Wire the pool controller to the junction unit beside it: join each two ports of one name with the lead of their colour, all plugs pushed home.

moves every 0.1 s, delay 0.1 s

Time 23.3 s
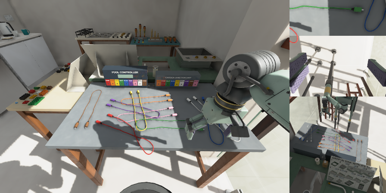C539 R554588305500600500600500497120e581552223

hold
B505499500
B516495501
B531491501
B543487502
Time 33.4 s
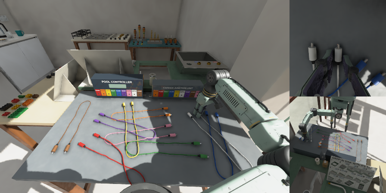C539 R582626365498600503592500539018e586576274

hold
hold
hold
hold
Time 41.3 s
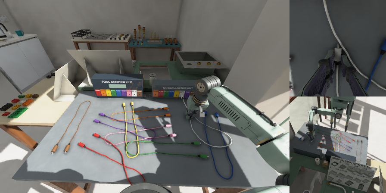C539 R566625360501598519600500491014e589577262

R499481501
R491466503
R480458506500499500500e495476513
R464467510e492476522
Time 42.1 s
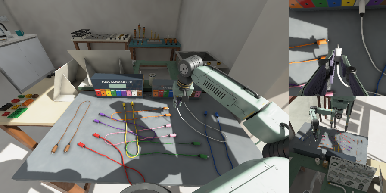C539 R542607367502598519600500493014e584565275

R443500517500499501500e480495540
R441501517500499501500e477494540
R442500517500498500500e474493539
R442500516e471494539
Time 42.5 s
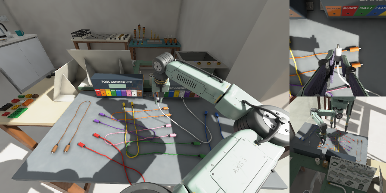C539 R519607374501598519600500495014e575562293

R443500516501499501500e469496537
R441501517501498501500e464496537
R446503518e463498534
R458513520e469505528
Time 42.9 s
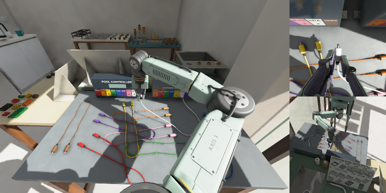C539 R491608382501598519600500498014e561559310

R476524520e480511519
R490523516
R498516510
R502507504
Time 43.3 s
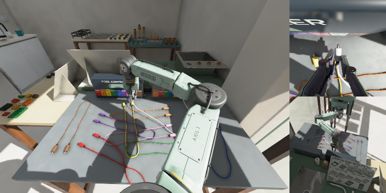C539 R481616390500598519600500498014e550563320

R502502501
R501500500
hold
R500500501
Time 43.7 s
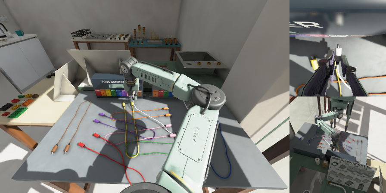C539 R481617390500598519600500498014e550564321

R501499505
R501499510
R500500511
R500501509
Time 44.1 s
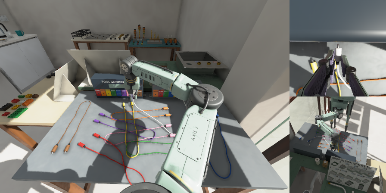C539 R481617393500598519600500498014e549564321

R500500509501499500500
R501500511502500500500
R501500511
R501500511
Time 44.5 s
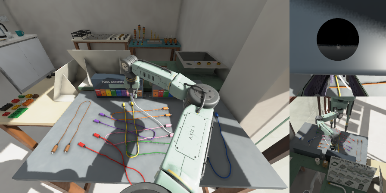C539 R481617396500598519600500498014e547565323

hold
R501500507503500500500
hold
hold
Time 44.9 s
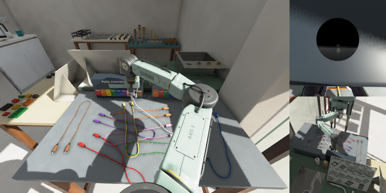C539 R481617397500598519600500498014e546565324

R500500504501500500500
R500500501500500500513
R500500500
hold
hold
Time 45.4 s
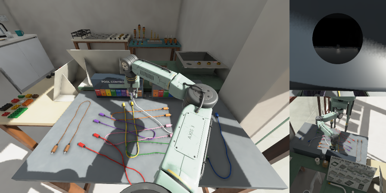C539 R481617397500598518600500498020e546565323

R500500499
R499497492e504494496
R498493483499499500500
R497487468493492500500
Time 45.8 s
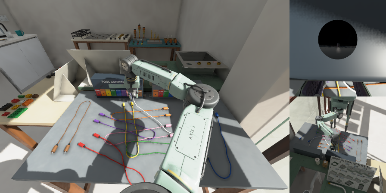C539 R481616395500598519600500499027e547564322

R496485459488486499519
R496493473489488499500
R497503492493493499500e494500504
R498509506e492502506
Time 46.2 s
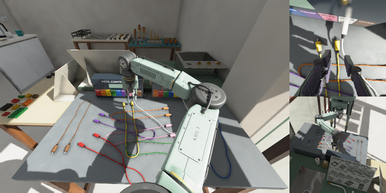C539 R480612382499600507599500513033e549563321

R500508511e493502505
R501504507499500500500
R500501502
hold
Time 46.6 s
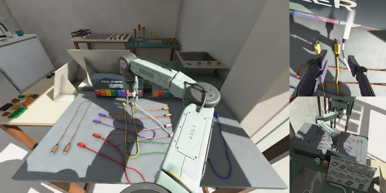C539 R479615385500600503599500515046e546563323

hold
R500505500500500500481
R500511500
R500516500500499500500
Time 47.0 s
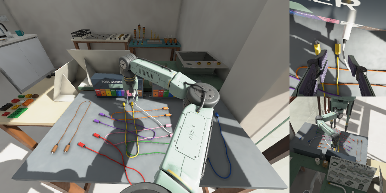C539 R479616385500600503599500516044e546564323

R500518500
R500516500
R500512500
R500509500
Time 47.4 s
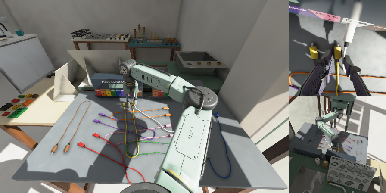C539 R479623385500600503599500516027e547568323

R500505500
R500502500
hold
R500500500501500500473
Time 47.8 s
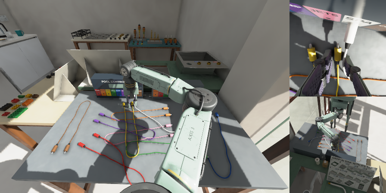C539 R479625385499600503599500516027e547569323

hold
R500500500500500500500
hold
hold
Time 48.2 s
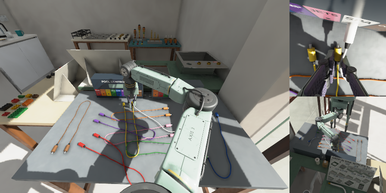C539 R479625385499600504599500516015e548569323

hold
hold
hold
hold
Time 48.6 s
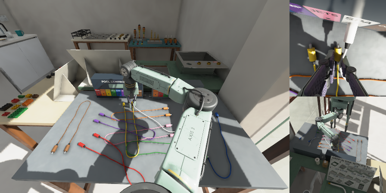C539 R479625385499600504599500516014e547570323

hold
hold
hold
hold
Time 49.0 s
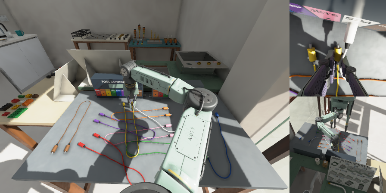C539 R479625385499600504599500516014e547570323

R500501499
hold
hold
hold
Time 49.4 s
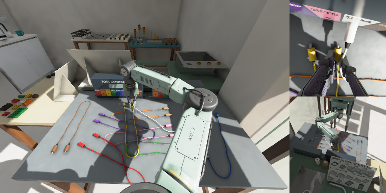C539 R479625385499600504599500516014e548570323

hold
R500492496
R500482492e503488496
R503466486e506479492
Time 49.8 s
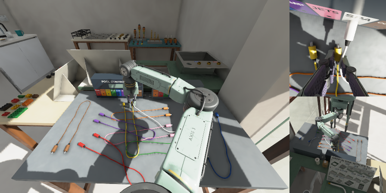C539 R479624384499600504599500516014e548569323

R509457482e510477488
R530467488499502500500e520484481
R551483497499504500500e528494476
R562493503499505500500e530502475
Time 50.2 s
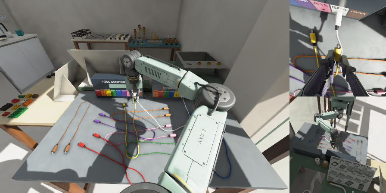C539 R488609378499600504599500515014e553561317

R566497503499506499500e527501475
R573496502499507496500e525499474
R581496501499509494500e523498474
R500499499500500500500e499500501 B500500500
